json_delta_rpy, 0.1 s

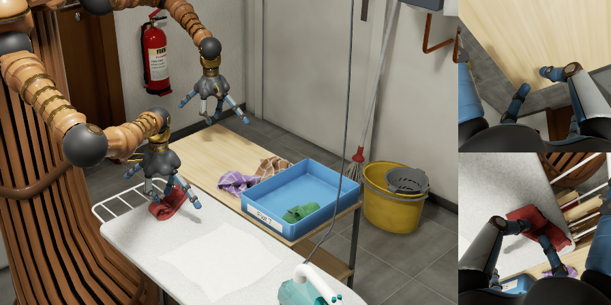R 431 -67 938, -3 1 -100, 23 97 0, 30, tips 0 -25 179, 146 0 157, 0 24 179, -146 0 157. L 417 412 979, 0 0 -100, -15 -99 0, 34, tips 0 27 179, 146 0 157, 0 -27 179, -146 0 158. Base. Camera 1269 -1575 2124, -32 80 -52, 93 36 -2

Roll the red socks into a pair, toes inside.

{"right": {"position": {"x": 0.3, "y": -0.3, "z": -5.3}, "rotation": {"roll": 0.5, "pitch": -0.2, "yaw": 0.1}}, "left": {"grip": 0.18}}
